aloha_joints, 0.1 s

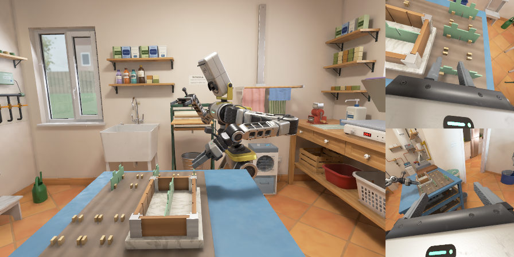R joints -3 66 42 143 -67 51 -5, 328 -182 323, 57 81 -17, 82 -57 0, 110. L joints 97 133 -100 121 -74 40 -30, 305 511 106, 78 -9 -61, -12 -99 -1, 38. Torso joints 378. Base. Camera 415 1352 403, -12 -98 -17, -99 12 -2
[1.700, 2.318, -1.745, 2.108, -1.291, 0.702, -0.518, 0.35, -0.056, 1.159, 0.731, 2.500, -1.165, 0.895, -0.086, 1.00, 0.378, 0.000, 0.000, 0.000]

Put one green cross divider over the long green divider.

[1.701, 2.317, -1.745, 2.105, -1.286, 0.706, -0.523, 0.35, -0.056, 1.159, 0.732, 2.500, -1.165, 0.895, -0.086, 1.00, 0.378, 0.000, 0.000, 0.000]
